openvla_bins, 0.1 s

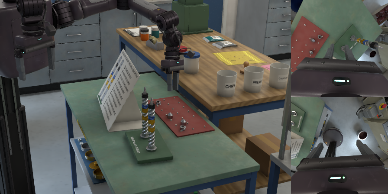R -342 -83 1331, 0 92 40, -58 33 -75, 110. L 116 -39 1782, 2 99 14, -60 13 -79, 34. Base. Camera 924, 0 -92 -40

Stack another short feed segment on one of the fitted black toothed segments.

128 128 128 128 128 128 255 133 135 138 125 142 128 78 128 128 128
